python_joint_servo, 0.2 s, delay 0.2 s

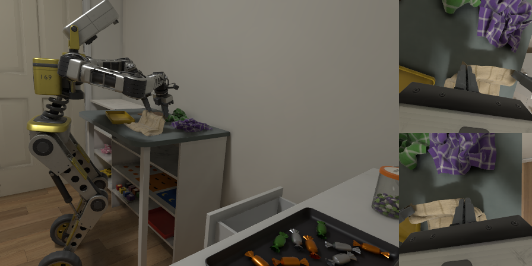R joints 77 37 -79 103 74 -74 38, 490 -71 894, 27 29 -92, 48 -87 -14, 2. L joints 95 34 -100 122 65 -78 117, 419 75 895, 40 -6 -91, 36 -91 21, 2. Torso joints 356. Base. Camera 191 -1490 1142, 32 92 -23, 95 -31 7
right.servo_j([1.349, 0.641, -1.370, 1.803, 1.285, -1.283, 0.666])
right.gripper.move(0.002)
left.servo_j([1.659, 0.587, -1.751, 2.138, 1.141, -1.367, 2.035])
left.gripper.move(0.002)
torso.move(0.356)
base.move(0.000, 0.000, 0.000)

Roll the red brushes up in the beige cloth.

right.servo_j([1.314, 0.792, -1.347, 2.056, 1.163, -1.220, 0.770])
right.gripper.move(0.006)
left.servo_j([1.688, 0.489, -1.763, 2.280, 1.025, -1.521, 2.244])
left.gripper.move(0.000)
